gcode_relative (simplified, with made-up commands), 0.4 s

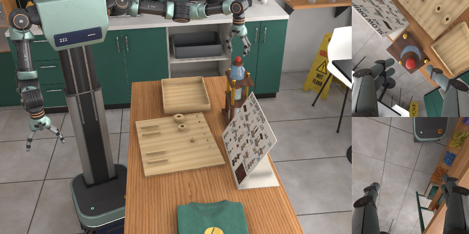R 458 -274 236, 0 0 -100, 0 100 0, 126, tips 0 -75 146, 12 74 147, -12 74 147. L 394 741 434, 1 1 -100, -90 -44 -2, 66, tips 0 42 145, 12 -41 147, -12 -41 147. Base. Camera 1920 -254 1230, -77 32 -55, 41 91 -4

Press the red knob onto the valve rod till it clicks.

T2 G91 G1 X48.9 Y-71.6 Z19.7 A3.8 B-4.9 C-0.1 S69.6
